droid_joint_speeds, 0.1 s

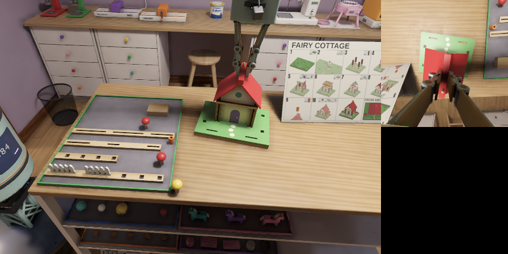R joints -10 45 74 6 60 109, 946 193 222, 2 9 -100, -98 20 0, 17. Torso joints 50. Camera 806 -521 578, -3 75 -66, 100 6 2

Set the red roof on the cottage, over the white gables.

[0.00, 0.01, 0.02, 0.00, -0.03, 0.00, 1.00, 0.000]
